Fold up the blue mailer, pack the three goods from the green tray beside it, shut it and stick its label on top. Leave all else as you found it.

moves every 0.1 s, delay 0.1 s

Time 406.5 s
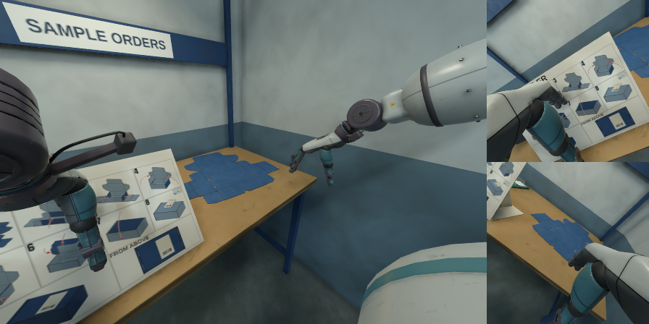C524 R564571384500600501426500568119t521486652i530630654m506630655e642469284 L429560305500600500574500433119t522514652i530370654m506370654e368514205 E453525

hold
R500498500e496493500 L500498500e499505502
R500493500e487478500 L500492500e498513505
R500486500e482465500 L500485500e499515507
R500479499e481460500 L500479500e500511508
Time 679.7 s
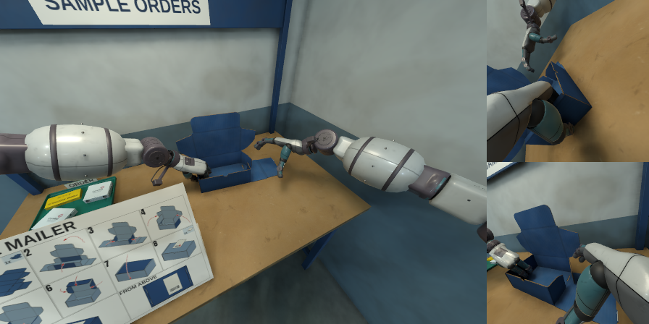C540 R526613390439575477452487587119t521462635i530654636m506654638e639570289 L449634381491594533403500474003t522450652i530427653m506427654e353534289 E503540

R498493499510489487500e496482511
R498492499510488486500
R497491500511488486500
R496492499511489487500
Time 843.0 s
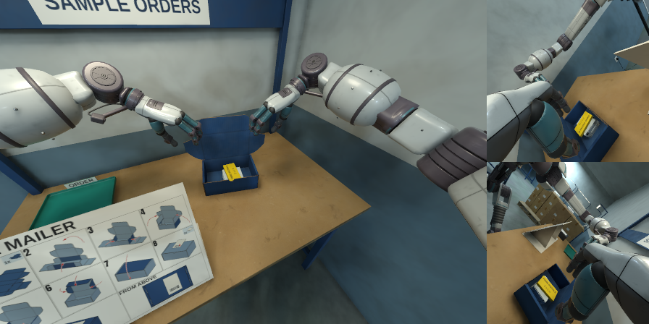C540 R522574395467594508421478442071t522512653i529604655m506603655e609551317 L447576375524595522403521513064t521484653i530399655m506399655e348540281 E503540

R489497525503488501500t500499500i501500500m500499500 L500495532503516500500
R488498525503488501500t500505500i500496500m500497500 L502495534503515500500
R487502525503489500500t499500500i500499500m500499500 L503499534503514500500
R487510520502492500500t500503500i500498500 L504508531503510500500
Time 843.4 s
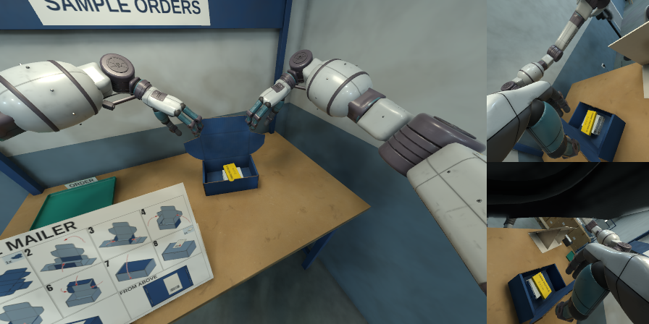C540 R517573405463593505433478429064t522516653i530600655m506600655e589547326 L447574388530593520409522535065t521484653i530399655m506399655e359541296 E503540

R488515514t500499500i500501500 L505517525502506501500e522503523
R493513507 L504514514
Re498496501
R501499499501500499500m499500500
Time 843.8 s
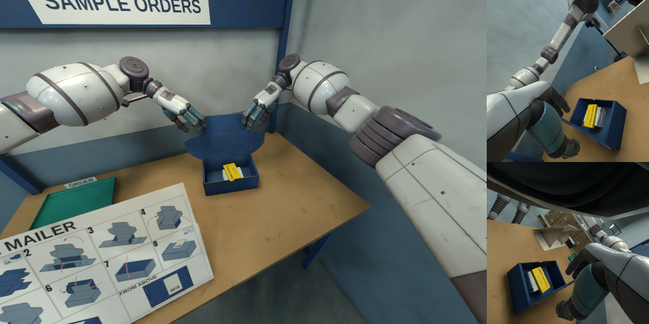C540 R513578410463593504437478425064t521516653i530600655m506600655e580546328 L449579396531593519412521543065t521484653i530399655m506399655e365542301 E503540

L500499498500500500500
hold
hold
hold
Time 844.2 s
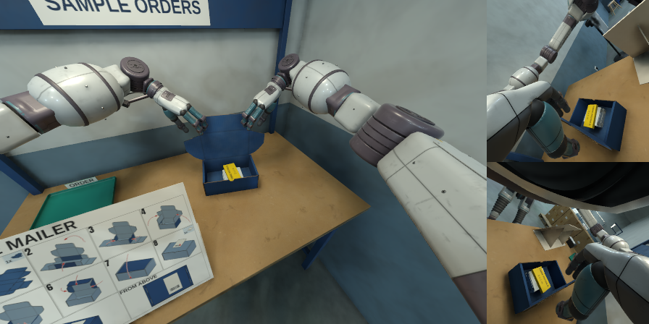C539 R513578410464593505437479425064t521516653i530600655m505600655e581545328 L449579396531593519412521543065t521484653i530399655m506399655e365542302 E503540

hold
Rm501500500 L501499500
hold
hold
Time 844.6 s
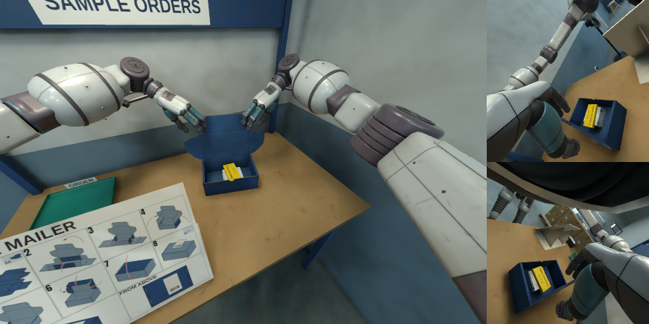C540 R513578410464593505437479425064t521516653i530600655m506601655e581545328 L449578396531593519412521543065t521484653i530399655m506399655e365542302 E503540

L500500501
hold
hold
R501513500 L500513500
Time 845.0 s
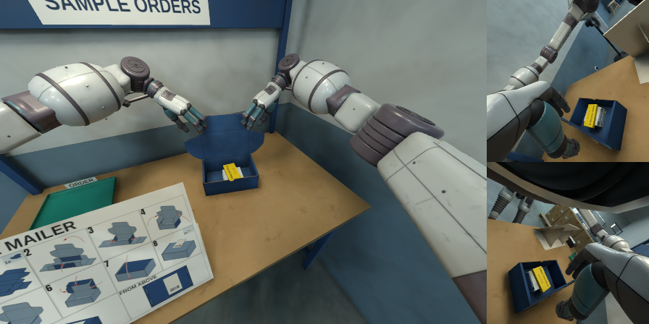C540 R513578410464593505437479425064t521516653i530600655m506601655e581545328 L449578396531593519412521543065t521484653i530399655m506399655e365542302 E503540

R501527500 L500527501m500501500
R501536501 L500537501
R500532501500502500500 L500533502500499500500e499511498
R499521497499508499500 L502521498499493501500e493504493
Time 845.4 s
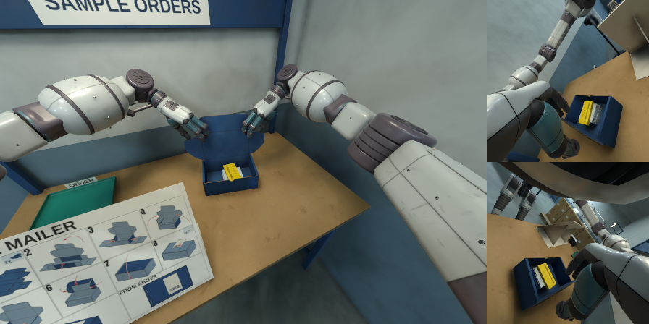C540 R514590410464593505437479426064t521516653i530600655m506601655e581552327 L449591396531593519412521543064t521484653i530399655m506400655e365548301 E503540

R498508493498514498500 L504508495498486501500e487497488
R499500491498518498500 L506500492498482501500
R499498490499520499500e543508484 L505498491499480500500
R499499491500520500500e544507481 L504500492500480500500
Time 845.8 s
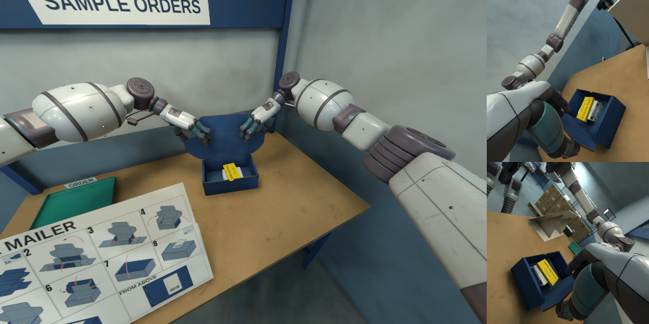C539 R513592408469594511420480443064t521515653i530600655m506601655e595556323 L451593395525594523404520521064t521484653i530399655m506400655e359546296 E503540

R499500491500519501500m499500500e541507480 L505501492500480500500
R497499490500519502500t500501500 L507500492500481499500m500500499
R495499489500520501500 L508500492500481499500
R493499489500520501500t501501500 L510500493500480499500t502499500
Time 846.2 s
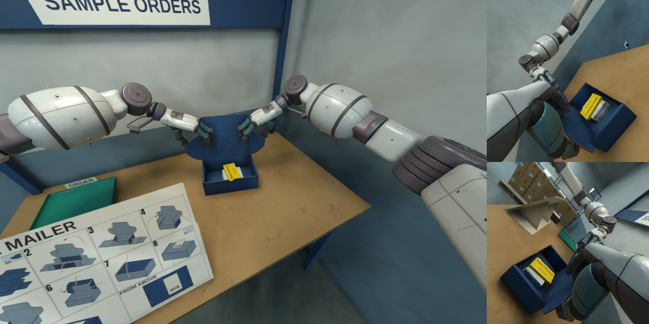C540 R512592404473594519408480467065t520515653i530600655m506600655e610558315 L453593392518594528402520494065t520485653i530399655m506401654e353543288 E503540

R491499489500519501500t502502500 L512500493501480500500
R489499489500519501500e524495486 L515499494501481500500m499498501
R486499489500519501500e520490489 L517499495501481500500t503497500e499482499
R482499489500517501500 L522499497500483499500e504483505
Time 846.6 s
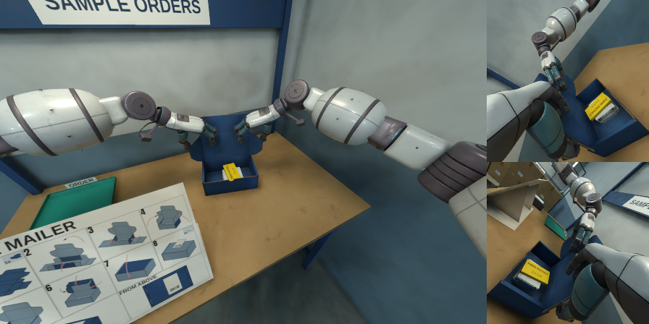C540 R508592400479594525402480493066t520514653i530600655m506600655e619556310 L458593390509594532407520468066t520486653i530399655m506400654e351538285 E503540

R479499490501514501500t502504500 L524499499500486499500e509487511
R485499494501508501500t503504500 L517500500500492500500t503496500
R495499497500503501500 L505499500501496499500
R511488501496501506500t502504500 L489488497500499493500
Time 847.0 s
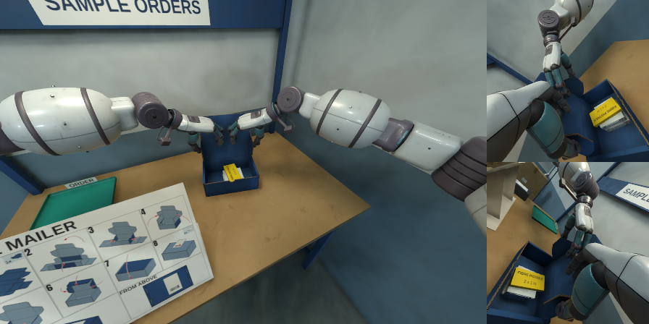C540 R503592397481594529402479505065t521515653i530600655m506600655e621553309 L464593389506594533413521456065t522485653i530399655m506400655e352535288 E503540

R524478503493501511500 L476478493498499487500t502496500m500499500
R533473506490502513500 L467473493495498484500
R533475509488503512500 L465475496493497485500
R531483518485504508500e499499501 L464483505489496487500t500499500
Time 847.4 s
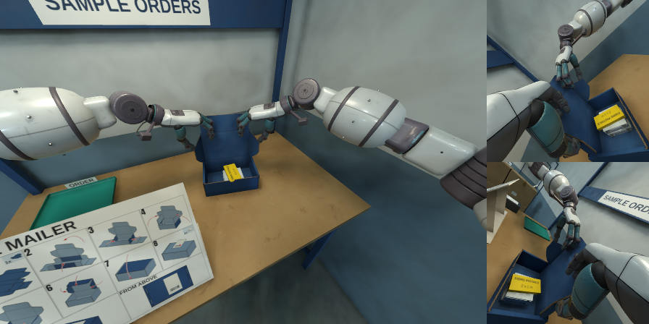C539 R513582399467593518407465511062t523518653i530600655m506600655e626557306 L454583387523593529419535452063t523482653i530399655m506399655e345538277 E503540

R529494526483506504500t499499500e491493508 L464492513486494490500t499501500e494502492
R522500529482508501500t499498500e486490512 L469501518484492492500t498502500m500501500e500499500
R514505526483510500500e485491512 L476504519485490494500
R504508522485512498500t499498500 L487509518486488495500t499502500
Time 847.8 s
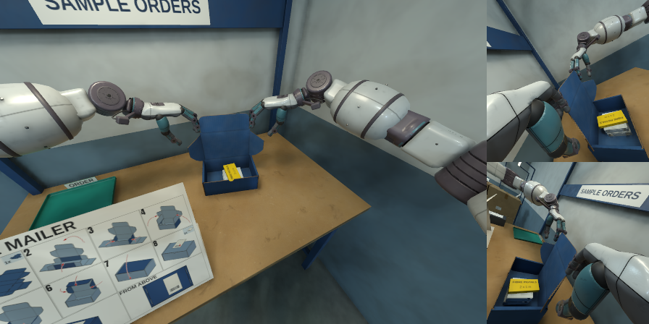C540 R522581408464593498411466530063t522517653i530600655m505600655e621554309 L442582392533594513430533437064t522483653i530399655m506399655e344538275 E503540

R498511519487514497500 L494511518487486496500
R495513518488514497500 L498513518487486497500
R494514518488514498500 L499513519488486497500
R492515514487514499500 L502514516488486497500
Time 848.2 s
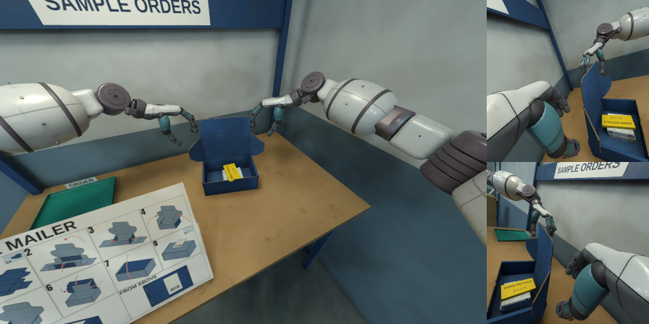C540 R521586416466593487418477552064t521516653i530600655m505600655e615552314 L440587399537593502445523420064t521484653i530399655m506400655e347537281 E503540

R491515507487514500500 L505515511488486495500
R489514497487513502500 L512514502489487493500
R487513489487513504500e507501496 L516513495490488491500e501498502
R488511485488512506500 L517510491491488489500
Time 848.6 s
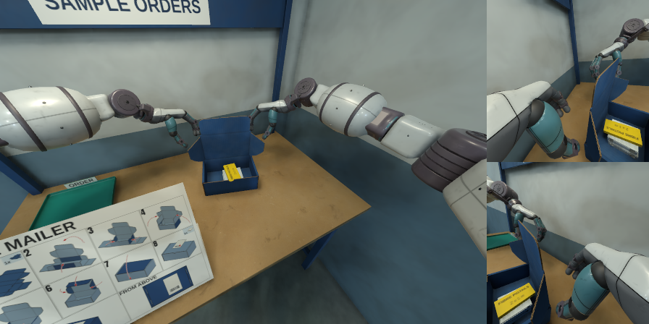C540 R516592415460588476430487570064t521516653i530600655m505600655e614552314 L445592400546589494463513408064t521484653i530399655m506400655e349537284 E503540

R491507486489512508500 L514507490493487488500
R494504488491513510500 L511505491495487487500
R495503489492513511500 L509503492497487487500
R494502490493513512500 L510502494498487487500
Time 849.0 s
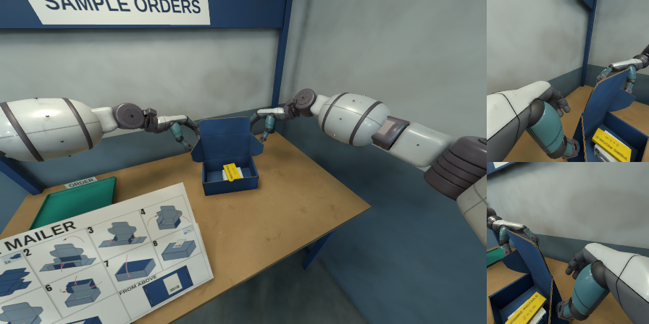C540 R513593410445579473445490583064t520516653i530600655m505600655e620555310 L450594397562578497483510402065t521485653i530399655m506400655e347537280 E503540

R492501491493513512500t501500500 L510502494499487487500
R494501494496509508500 L508501496499492491500
Rt503501500 Lt502499500e501495501
hold
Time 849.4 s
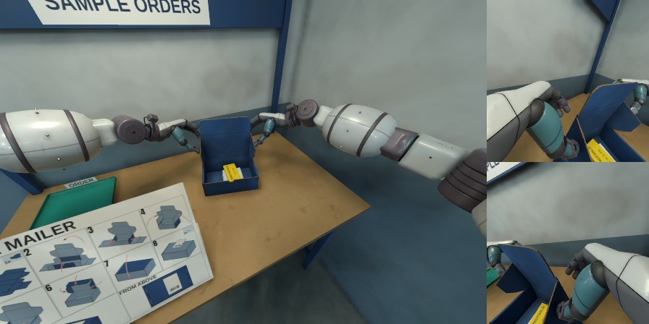C539 R510593408433570476457489590065t519515653i530600655m505600655e625558306 L454594396571570504496510401065t520485653i530399655m506400655e346536278 E503540

L500501501500499500500t503499500
Rt503501500
Rt503501500 Lt503499500
R500500498t502502500i500498500m500498500 L500500499t502498500i500502500m500502500
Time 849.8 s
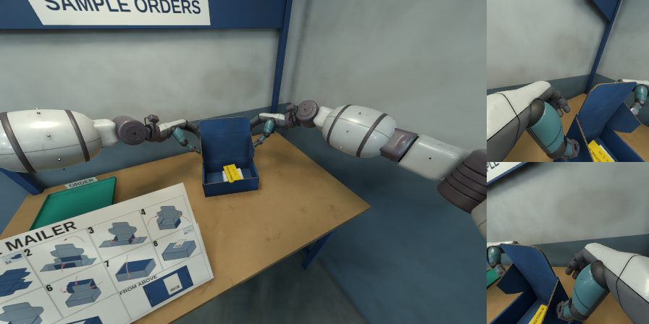C540 R510594408433570476457489589064t521515653i530600655m505600655e625558306 L454595396571570505496510401065t521485653i530399655m506400655e346535279 E503540

R500503491498503503500t501505500i500495500m500494500 L503503494500498497500t501494500i500505500m500505500
R500506484497507505500t501509500i500491500m500491500e517499487 L506506488500496495500t500491500i500509500m500509500
R499506483498508504500t501511500i500490500m500490500 L508506486499495496500t500489500i500510500m500511500
R496502487500508501500t501511500i500489500m500489500 L508502490500494498500t501489500i500511500m500511500
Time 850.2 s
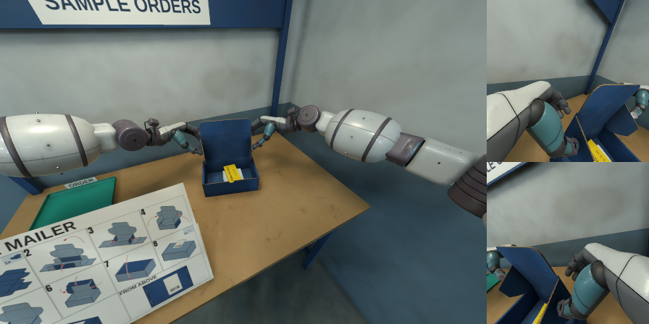C540 R510595403428567479463490593049t520523653i530592655m506592655e630558302 L456596392574567507501510401049t520477653i530408655m506408655e345536276 E503540

R494501492500508500500t502510500i500489500m500489500 L508501495500493500500t501490500i500511500m500511500
R493501495500507500500t502509500i500489500m500489500 L507501499500492500500t502491500i500511500m500511500
R493501497500506500500t502501501i500494500m500494500 L506500501500493500500t502504500i500510500m500505500
R493500499500505500500t501494501i500494500m500494500 L506500501500494500500i500505500m500505500
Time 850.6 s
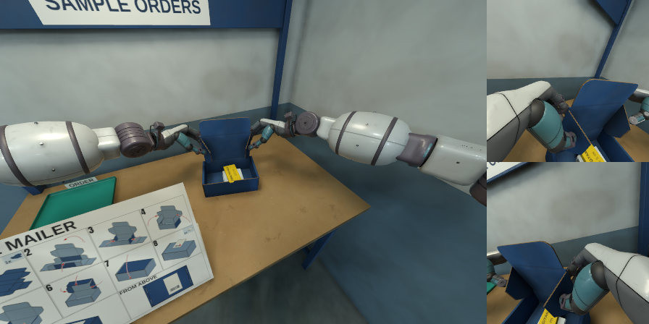C540 R508595401427566486473489596027t520532653i530579655m506579655e633551301 L458596391573567514510510401028t520469653i530421655m506421655e344542275 E503540

R494500499500504500500t502504499i500496499m500499499 L507499502501496500500t502495499i500502499m500502499
R493500499500503500500 L507499502501497500500t502490499
R493500500500503500500t502510498i500496499m500498499 L507499503500497500500t502491499i500501499
R493500501i500495499m500497499 L506500503500497500500i500503499m500502499
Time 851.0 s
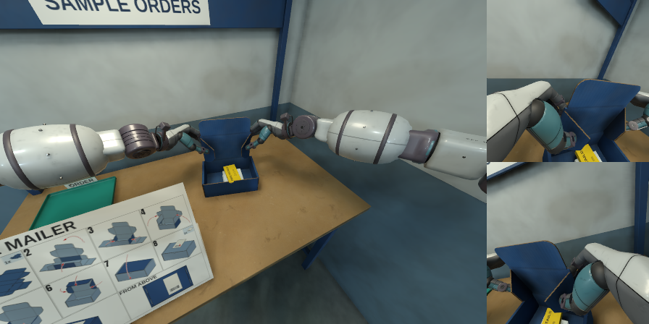C540 R505595401426566490478489597024t521533653i530577654m505578654e632546302 L461596392572567518515510402024t520466652i530422654m506422654e345545277 E503540

R494499501500502499500t501506499i500494498m500496499 L505500503500497500500t501496500i500504499m500503499
R494499502500503499500t501506499i500494498e495482505 L504500504500497500500t501496500i500505499
R494499502500503500500t501506499e494480506 L504499503500497499500t501495500i500504499
R494500502500503500500t501506499i500496499m500498500e493482506 L504500504t501494499i500505499m500502500
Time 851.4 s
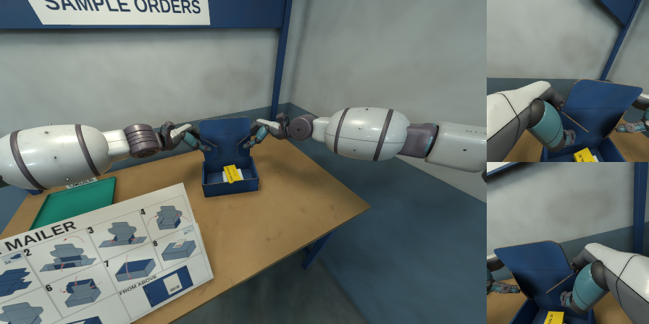C540 R503595401425566492481490598015t520538652i530572653m506574653e630540304 L462595394572567521519510402017t520463652i530426653m506425653e346547278 E503540

R494500502t502506499i500496499e494485505 L505500504500498500500t501494499m500502500
R495499503501502499500t501506499i500495499m500498500e494486505 L504499505500497501500t501493499i500505499m500503500
R497500503t501507499i500494499m501497500e496492503 L502501503t502493499i500505499m500503500
R499498501500501500500t501507498i500494498e497496502 Lt501493499i500505499m500503500
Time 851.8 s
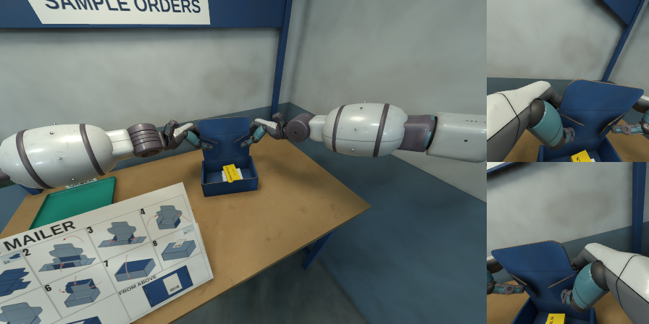C540 R501594402425566495484489598008t521542651i530569653m506572653e628535305 L464595395571567523522510403008t521458652i530430652m506428653e347548280 E503540

R499499500t501508498i500493498m500497499 Lt501493498i500506498m500504499
R500501500t501508498i500493498m500497499 Lt501495499i500504500
Rt501502500i500497500m500499500 Lt500498500i500501501m500502500
Rt500500501i500500501 Lt500499500i500500501
R500499500 L500500500500501499500
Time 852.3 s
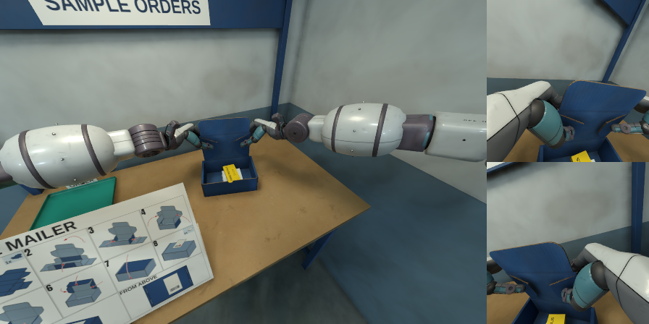C540 R501595402425566495484490598005t520543652i530567653m506570653e628536305 L464596395571567523522510403006t521457652i530431654m506430654e347548280 E503540

R504498500499499505500t500501500 L495498499501503495500t500499500m500500499
R508496501498498510500i500499499 L489496499502505491500t500500499
R515497502499496508500t501501499i500500499m500501500 L484496498502506493500i500500499m500499499
R521495503501492501500t501500499 L481495496501508498500t500500499i500499499m500499500
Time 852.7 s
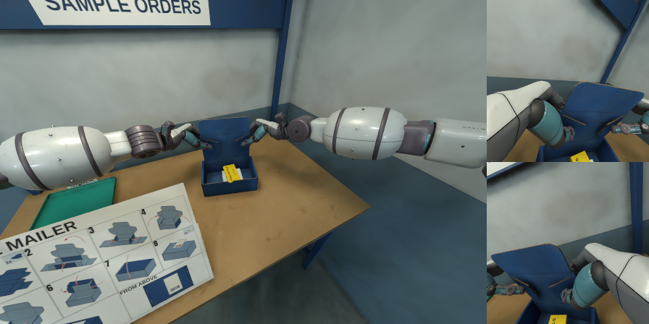C540 R503594402420560492483490598007t520541652i530569654m506570653e632548302 L461595395577561521518510402008t520459652i530431654m506429653e345548276 E503540

R525493502503491494500i500501499m500502499 L476493495500509505500t501500500m500498500e492471489
R527491503504491489500t500498499i500502499m500503499 L472491495500509512500t501502500i500498499m500496500e492473488
R527488504506493486500t500492500i500510500m500510500 L471488494500507516500t501507501i500490501m500491501
R528483506507496484500t500488501i500515501m500514501 L470483495501505519500t500512501i500486501m500487501
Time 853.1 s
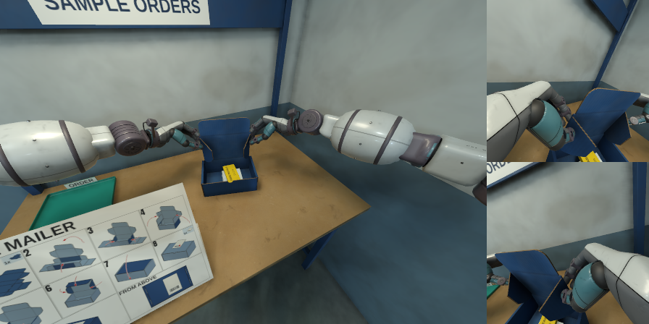C540 R513591403428568486470488595011t520540651i530571653m506573652e634551300 L451592392572568512506512401013t521460652i530429653m506426653e342537271 E503540

R525479504509500484500t501486502i500516502m500515502 L474485498501505518500t500514501i500485501m500486501
R515475497512504487500i500511501 L482499504500509512500t500513501i500487501m500487501
R504475490515507491500t501495501m500505501 L491513508498514507500t500512501i500487501m500488501
R498474488515508494500t500499500 L494519511498516504500t500512500i500488500m500489500e509504517
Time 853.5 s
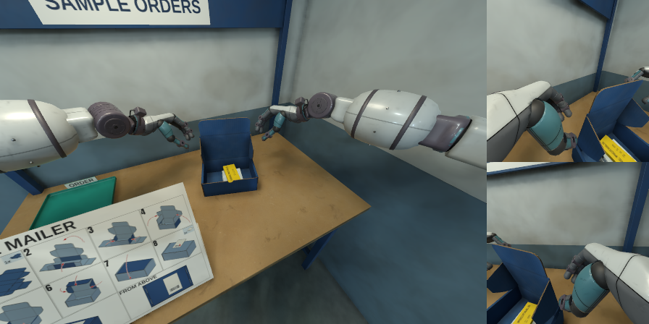C539 R522583404443582499469480593042t521526653i530589654m506589654e639537296 L441589392558581506493513401046t521476653i530410654m506409654e342534272 E503540

R497475487514507495500 L495518511498515503500t500510500i500490500m500490500
R497475487515507494500e510503489 L495517510498515503500t500506500
R497473486516508494500e511519489 L495519510498517504500t500502500
R498471487517509494500m500501500 L495519511498518504500
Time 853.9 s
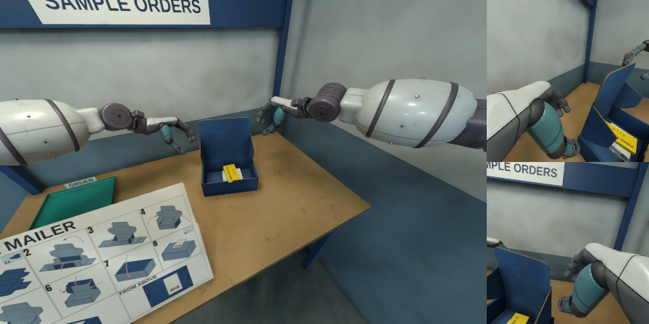C540 R521572400451584523477462590044t521526653i530590654m506590655e644536291 L439597396554584491471509405068t521487653i530399655m505398655e347539279 E503540

R498472488517510493500 L496521511497518504500
R493472488517509493500 L497521512497517504500
R486473487516509494500 L498523511498517504500
R471479489513507495500e482506519 L507524508498514503500e522509526
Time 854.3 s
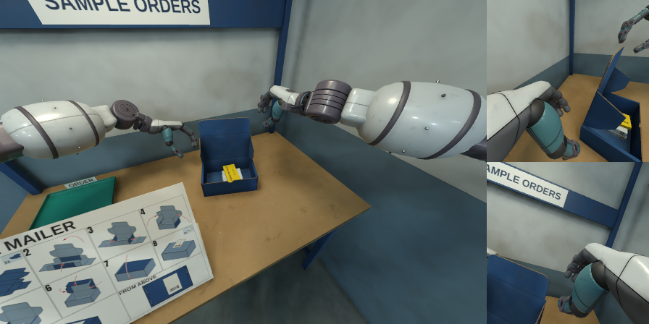C540 R520560395463579548484444581044t521526653i530590654m506591655e644541291 L437606399545586475447503415068t521486653i530398655m505398655e355545291 E503540

R456487493508504497500e470503531 L517524505499510502500
R446494496504502498500e462501537 L524523503499505502500
R444499498e459502537 L526522501
R444498497e457500535 L528519500
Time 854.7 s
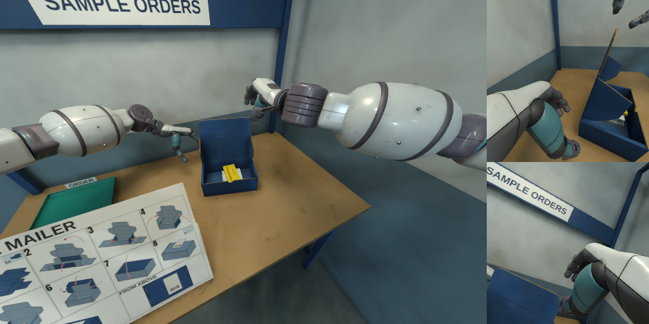C540 R503554393468575558487436576044t521526653i530590654m506591655e630542304 L444615401539586468437500422068t521486653i530398655m505398655e362548298 E503540

R445499497e455501533 L527519498
R445498497e454500531 L519512499
R446499498e454500528 L508505500
R462499498e468499518
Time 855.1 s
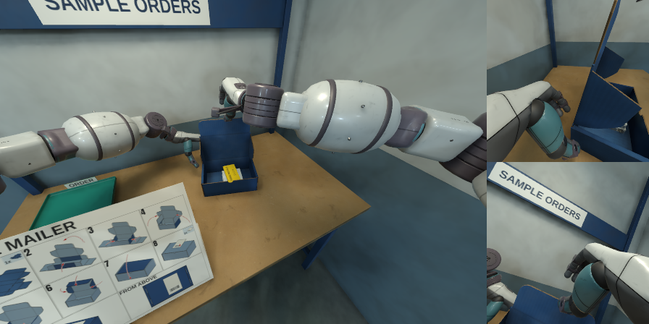C540 R480554392468575558487436576044t521526653i530590654m506591655e611542317 L453622401539587468437499422068t521486653i530398655m505398655e365550301 E503540

R483499498
hold
hold
hold
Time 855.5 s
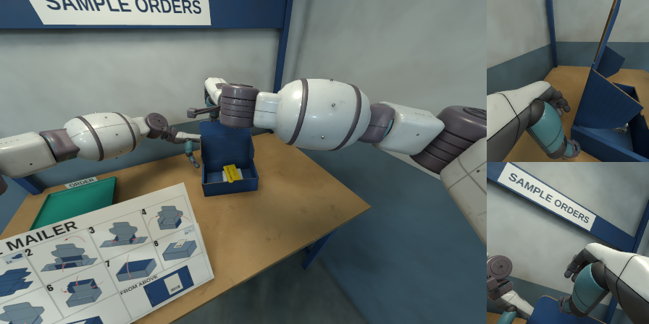C540 R473554391469575558487436576044t521526653i530590654m506591655e607542319 L453622401539587468437500422068t521486653i530398655m505398655e365551301 E503540

hold
hold
R499500501 L498501500
hold
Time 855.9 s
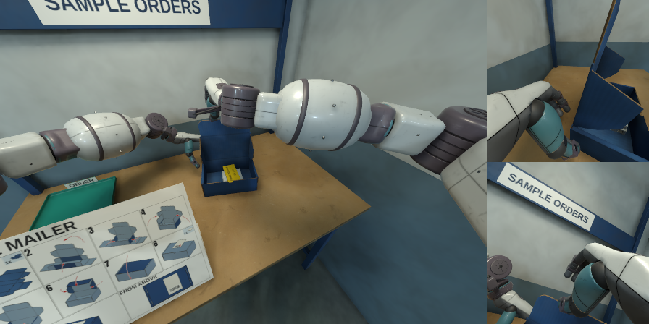C540 R473554391469575558487436576044t521526653i530590654m506591655e607542319 L453622401539587468437500422068t521486653i530398655m505398655e365551301 E503540

R500500500
hold
hold
R500510500501500500500 L501503495
R500520501503500501500 L502507490
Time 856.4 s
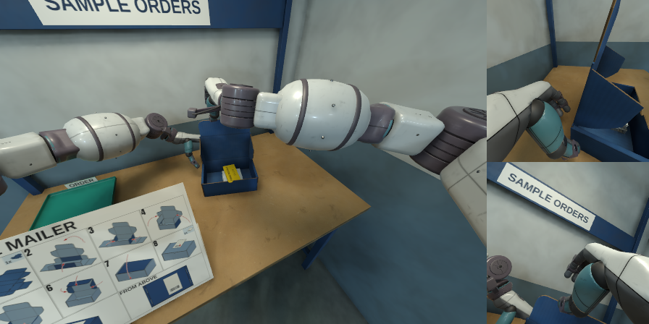C540 R473554392468575558487436575044t521526653i530590654m506591655e607543319 L453622401539587469437500422068t521486653i530398655m505398655e364551301 E503540

R500527501504501501500e500522499 L503509488500501500500
R500526501504501501500e499519499 L502508489
R500526500504500500500 L501505493
R500523500504500500500 L500502497
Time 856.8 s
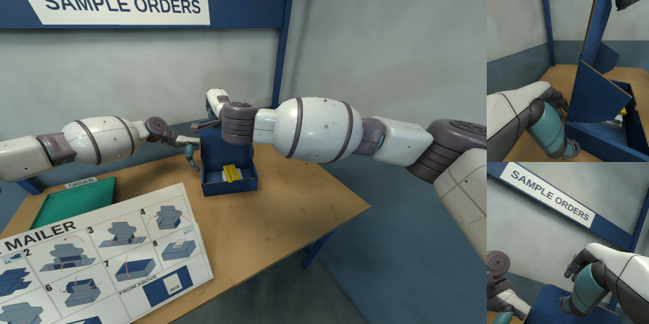C540 R473564392468572562488432572044t521526653i530590654m506591655e607551318 L454625396538587468437500423068t521486653i530398655m505398655e362552298 E503540

R500515500
R500506500
hold
hold
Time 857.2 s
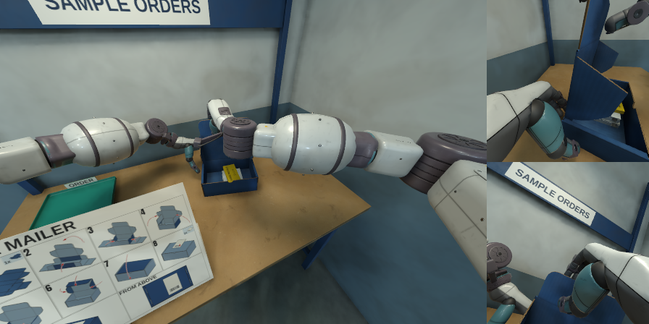C540 R473569392468570564488430570044t521526653i530590654m506591655e607555317 L454625396539587468437500423068t521486653i530398655m505398655e362552298 E503540

hold
hold
L501500500
hold
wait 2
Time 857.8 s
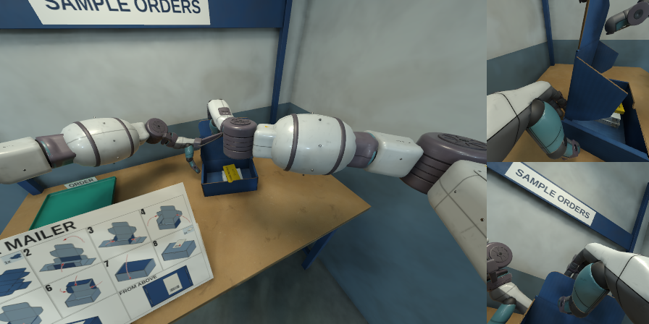C540 R473569392468570564488430570044t521526653i530590654m506591655e607555317 L454625396539587468437500423068t521486653i530398655m505398655e362552299 E503540

Rt500503500i500498500m500496500
Rt500505500i500496500m500495500
Rm500495500
Rt500504500i500496500m500495500
Rt500503500i500496500m500495500
Rt500503500i500496500m500495500
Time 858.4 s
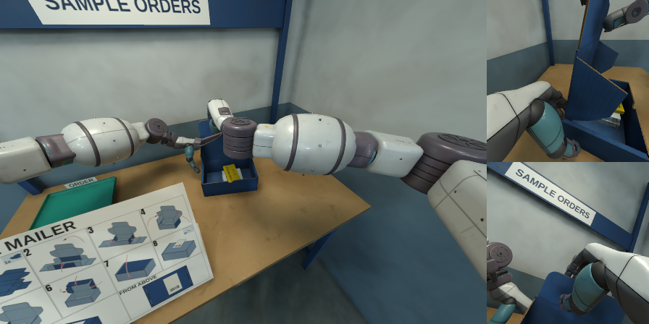C540 R473569392468570564488430570033t521531653i530585654m506584655e607555317 L454625396539587468437500423068t521486653i530398655m505398655e362552299 E503540

Rt500504500i500496500m500495500
Rt500504500i500496500m500495500
Rt500504500i500496500m500495500
Rt500504500i500496500m500495500
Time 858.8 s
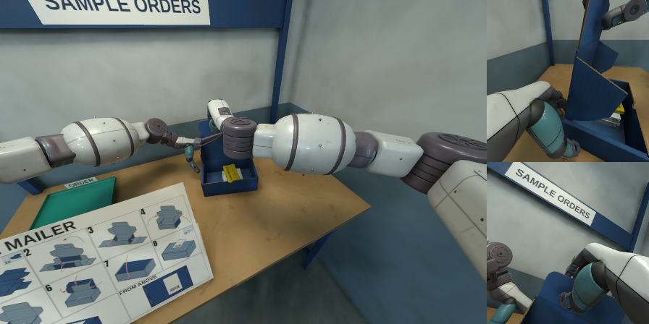C540 R473569392468570564488430570023t521535653i530580654m506578655e607555317 L454625396539587468437500423068t521486653i530398655m505398655e362552299 E503540

Rt500504500i500496500m500495500
Rt500504500i500496500m500495500
Rt500504500i500496500m500494500
Rt500504500i500496500m500494500
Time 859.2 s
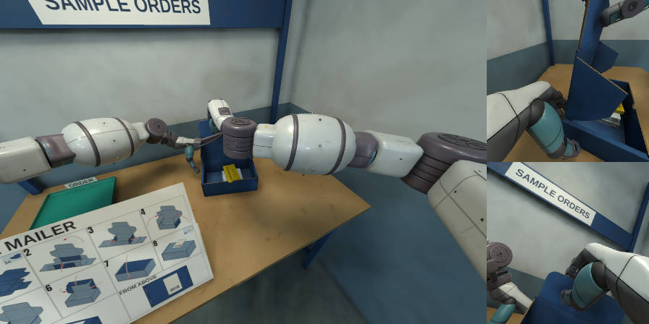C540 R473569392468570564488430570013t522540653i530575654m506572655e607555317 L454625396539587468437500423068t521486653i530398655m505398655e362552299 E503540

Rt500504500i500496500m500494499
Rt500504500i500496500
Rt500504500i500495500m500497500
R501500500t500501500i500499500m499500500
